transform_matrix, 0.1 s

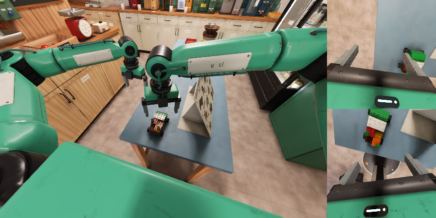R 397 117 218, 0 0 -100, 45 -90 0, 110. L 561 319 176, -1 1 -100, -5 -100 -1, 110. Base. Head 17 50. Camera 129 25 573, 61 19 -77, 30 -95 0
right matrix: 0.895 0.445 0.000 0.397 0.445 -0.895 -0.001 0.117 0.000 0.001 -1.000 0.218; gripper: 0.110
left matrix: 0.998 -0.055 -0.006 0.561 -0.055 -0.998 0.005 0.319 -0.006 -0.005 -1.000 0.176; gripper: 0.110
base: 0.000 0.000 0.000
head: 0.302 0.868

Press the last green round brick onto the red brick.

done
